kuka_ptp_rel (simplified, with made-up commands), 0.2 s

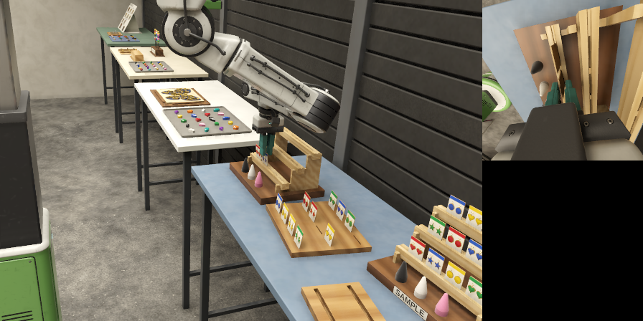R joints 18 61 -105 115 57 -90 11, 676 278 106, 0 0 -100, 100 0 0, 14. Torso joints 591. Base. Camera 50 -1043 671, 35 86 -38, 93 -36 5

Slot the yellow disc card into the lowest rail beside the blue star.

PTP_REL {A1 0.98, A2 0.73, A3 0.86, A4 2.15, A5 1.03, A6 -1.44, A7 0.70}
GRIP(23.8)
